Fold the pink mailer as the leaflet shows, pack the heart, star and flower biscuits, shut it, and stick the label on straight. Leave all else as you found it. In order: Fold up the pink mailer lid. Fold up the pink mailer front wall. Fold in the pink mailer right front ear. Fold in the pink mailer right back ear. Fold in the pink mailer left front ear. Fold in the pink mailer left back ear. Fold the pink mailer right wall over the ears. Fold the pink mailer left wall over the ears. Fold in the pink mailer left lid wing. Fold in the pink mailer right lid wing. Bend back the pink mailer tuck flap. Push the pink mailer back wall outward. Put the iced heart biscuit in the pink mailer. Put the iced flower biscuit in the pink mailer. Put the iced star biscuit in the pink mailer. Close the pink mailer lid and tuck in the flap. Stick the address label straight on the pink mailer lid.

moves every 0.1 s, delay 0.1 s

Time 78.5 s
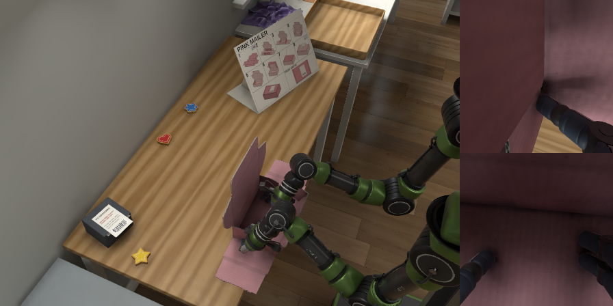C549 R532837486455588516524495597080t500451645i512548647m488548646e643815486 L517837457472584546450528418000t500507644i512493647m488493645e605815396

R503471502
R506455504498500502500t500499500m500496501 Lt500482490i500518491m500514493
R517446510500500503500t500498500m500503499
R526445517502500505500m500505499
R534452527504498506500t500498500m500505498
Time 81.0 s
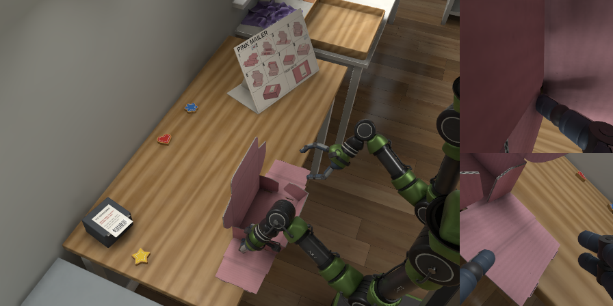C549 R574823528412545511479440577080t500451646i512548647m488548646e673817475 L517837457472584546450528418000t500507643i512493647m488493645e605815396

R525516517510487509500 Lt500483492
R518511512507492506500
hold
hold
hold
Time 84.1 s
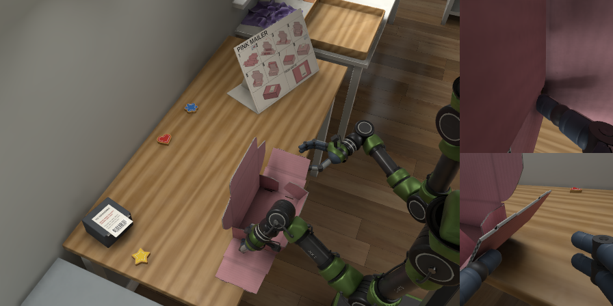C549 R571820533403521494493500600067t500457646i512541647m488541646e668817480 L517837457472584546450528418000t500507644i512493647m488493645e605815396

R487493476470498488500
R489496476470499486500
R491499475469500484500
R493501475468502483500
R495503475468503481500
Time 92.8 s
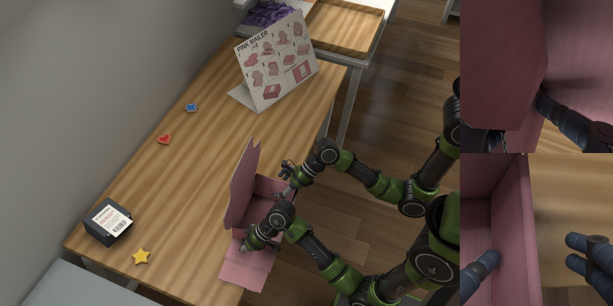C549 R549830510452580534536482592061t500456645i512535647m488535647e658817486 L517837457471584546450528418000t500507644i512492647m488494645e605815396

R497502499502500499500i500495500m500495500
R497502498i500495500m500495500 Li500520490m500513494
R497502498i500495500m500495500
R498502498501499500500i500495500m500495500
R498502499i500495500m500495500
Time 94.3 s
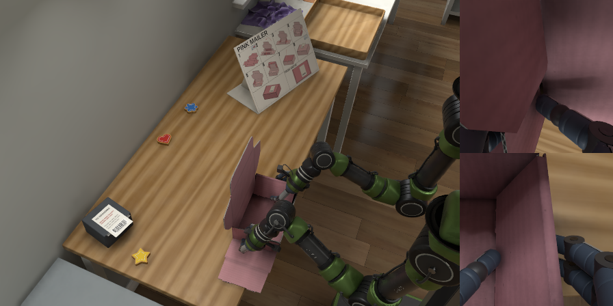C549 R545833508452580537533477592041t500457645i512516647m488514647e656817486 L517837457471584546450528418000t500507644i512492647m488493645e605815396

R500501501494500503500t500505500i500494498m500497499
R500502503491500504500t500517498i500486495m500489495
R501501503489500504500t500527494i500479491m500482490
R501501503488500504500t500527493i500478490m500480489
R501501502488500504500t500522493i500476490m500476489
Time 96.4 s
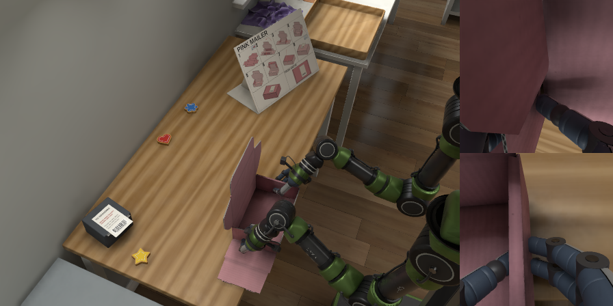C549 R546833511446581523534496594003t500478642i512499644m488499644e658817487 L517837457471584546450528418000t500507644i512492647m488494645e605815396

R498507496513500494500
R498508496513500494500
Rt500516494i500483490m500484491
hold
hold
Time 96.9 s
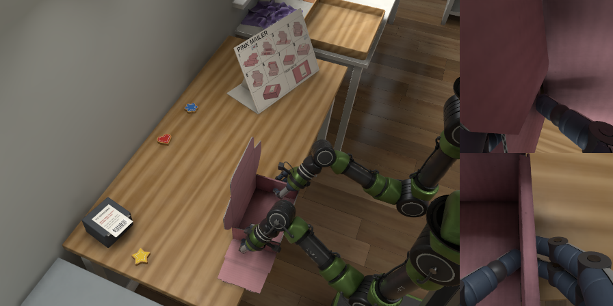C549 R546833510451580536534480592003t500480642i512501645m488499644e656817486 L517837457471584546450528418000t500507644i512492647m488494645e605815396

hold
hold
R498507498499499499500t500511496i500486493m500488493
R498505497496500500500t500504499i500495498m500496498
R497503496494500501500t500499500i500501500m500501500
R497501495493500502500t500497500i500501500m500501500
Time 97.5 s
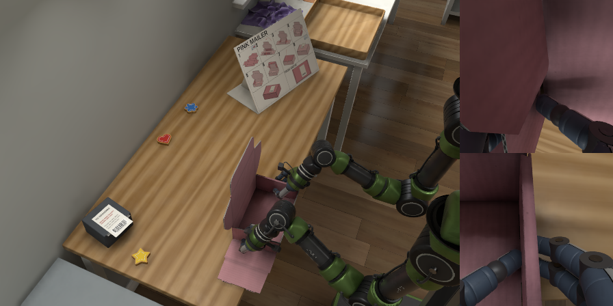C549 R546833510451580535534481592005t500480641i512503645m488501645e656817486 L517837457471584546450528418000t500507644i512492647m488494645e605815396

R497498495494500502500t500496500i500502499m500501499
R497496496494500503500t500495501i500501499m500501499
Rt500490502i500516499m500516499
R498495498497500501500t500492503i500520499m500520499
R499488498495500499500t500495503i500521499m500523499
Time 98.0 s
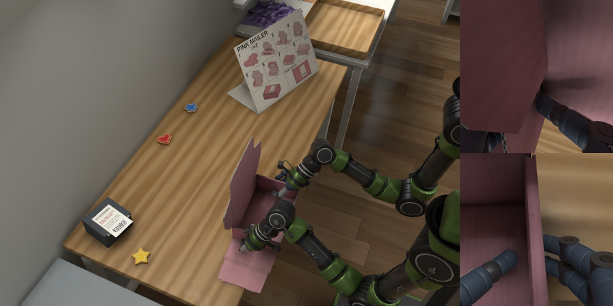C549 R545833509449581528534489593024t500472643i512514646m488512645e656817486 L517837457472584546450528418000t500507643i512492647m488493645e605815396

R499479500492500496500t500500502i500509501m500511501
R499467502489501493500t500504501i500501501m500503501
R499460504487501491500t500505500i500497501m500498501
R502459507489501489500
R505463511491500488500t500502500
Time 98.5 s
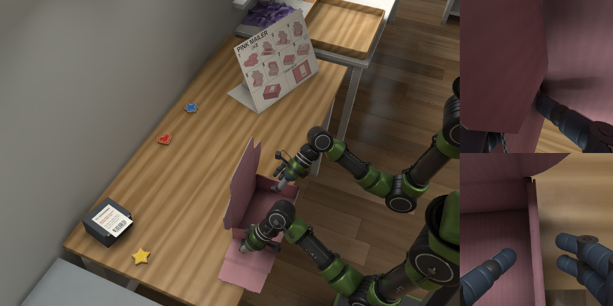C549 R544823509455588518535498594037t500473645i512526646m488526646e648816490 L517837457472584546450528418000t500507643i512492647m488493645e605815396

R508477515
R508490517497500494500
R507499513
R504502507
R502506503
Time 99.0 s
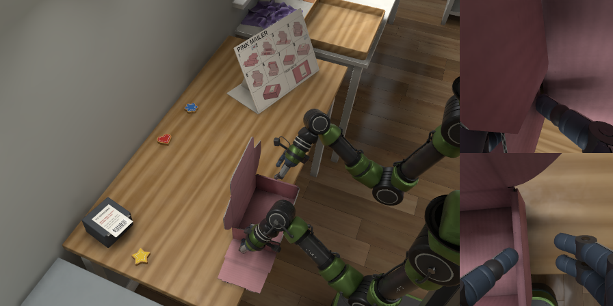C549 R547816514464593513535500594035t500474645i512525646m488526646e639813495 L517837457472584546450528418000t500507643i512492647m488493645e605815396

R501511501
R500515500
R500516499
R500516499
R501518500
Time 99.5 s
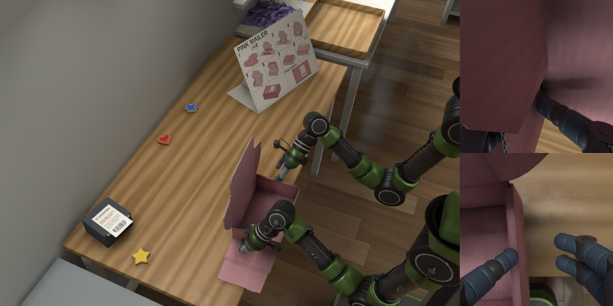C549 R547820514464592513534501594034t500475645i512525646m488526646e640813495 L517837457471584546450528418000t500507643i512492647m488493645e605815396

R501518500
Rt500498502
Rt500497503
Rt500496503
Rt500495503
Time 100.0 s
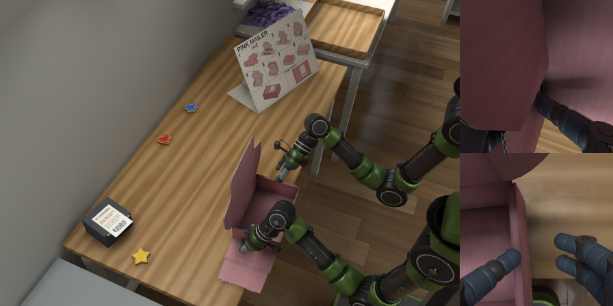C549 R547821514462592511534503594032t500477644i512525646m488526646e642814494 L517837457471584546450528418000t500507643i512492647m488493645e605815396

Rt500494504
hold
Rt500493504
Rt500492504
hold
R501514502t500487503i500504500m500504500 Lt500487494i500515494m500511496
R501505502t500478502i500511500m500510500 L502506500499500499500t500495498i500505498m500504499
R500495500t500476502 L503504500499499498500t500501500i500499500m500499500
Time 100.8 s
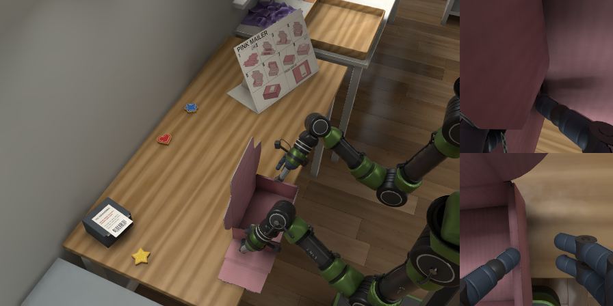C549 R547820514462592511534503594033t500476645i512526646m488526646e642814494 L517837457471584546450528418000t500507643i512492647m488493645e605815396

R496483490503497499500t500479501 L503502499499498498500t500502500i500498500m500498500
R491473477504494501500t500498499 L503499499499497498500t500503500i500496500m500497499
R487476459504490503500t500507498 L504497498499496499500t500504500i500495500m500496499
R482484445505487505500t500510498 L503495498t500515501i500484500m500487500
R479499439505486506500t500507499 L501495498500497500500t500518501i500482499m500484501
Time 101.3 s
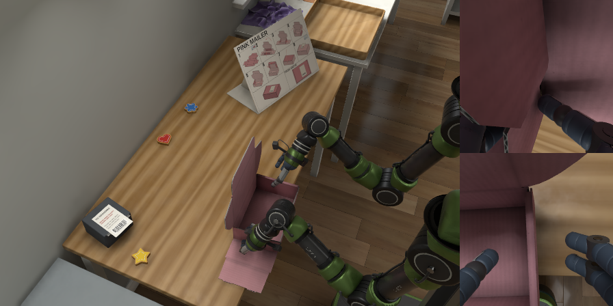C549 R545816509462592512530500595062t500456646i512536646m488535646e638813494 L517837456472585545453528416004t500510644i512489647m488490645e605815396

R478513441505486506500 L501495498500499500500t500514501i500487499m500486501
R481533457503490505500 L503490494500500501500t500507501i500494500
R486548476502493503500 L506481490501501502500
R491551491 L511469489506499504500
R496544498 L514457489512495505500
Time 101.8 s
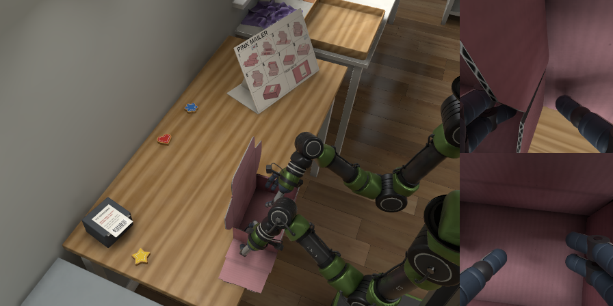C549 R537822489455589511515495599056t500463645i512536646m488535646e639814488 L518834455470585544455528415037t500528645i512473647m488474646e605815396

R498529500 L515449485522491503500
L513447477530488499500
L508453464536487491500
R501503499 L504463456538488485500
R501507499 L502479457533488482500
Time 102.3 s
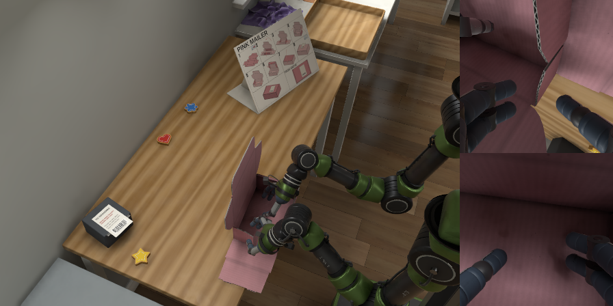C549 R535833489454588510513495599056t500463645i512536646m488535646e643815487 L522816448463569562464551422037t500528645i512473647m488474646e610817389

R501513500 L502495463527487482500
R500517500 L503508470521486482500
R501518500 L504516474518484481500
R501514500 L506520475517483480500
Rm500501501 L507522475516482480500
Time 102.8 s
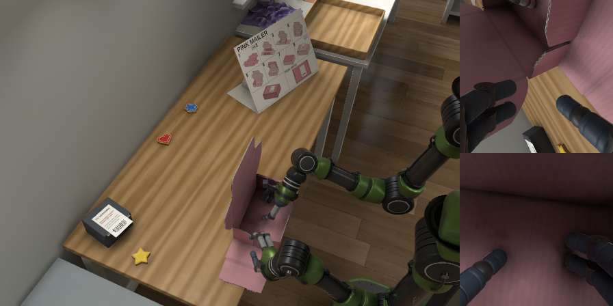C549 R535837489454588511513495599056t500463645i512536646m488535645e644815487 L523812434463550578493582444037t500528646i512473647m488474646e615817384

Rm500501502 L507522476516481480500
L507521478515481480500
Rm500500503 L507519479515482481500
Rt500499501 L508518480514483481500
L509518479515483481500
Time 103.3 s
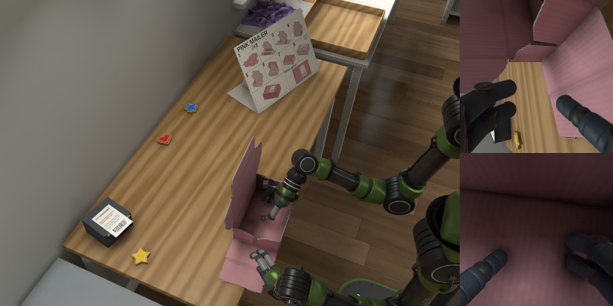C549 R535837489453588511513494599055t500463645i512536646m488536645e644815487 L526821424455543578530590469037t500528646i512473647m488474646e625817383

L510517479515482480500
Rm500501503 L512517479516481479500
L513517479517480479500
Rm500501503 L513515481516482480500
Rt500498500 L511513484514485483500
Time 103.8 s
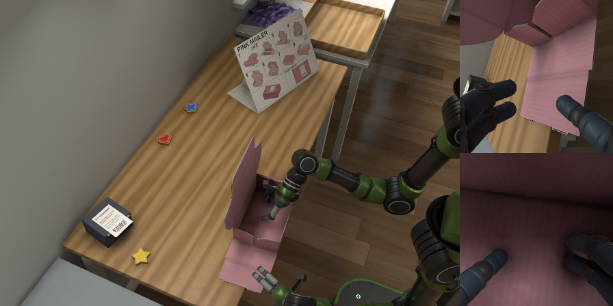C549 R535837489453588512513494599055t500463646i512536646m488536646e644815487 L530827416447539575556583496037t500528646i512473647m488474646e631817384

L508508490510490488500
L504504495
hold
Rm500502503 L500501500
hold
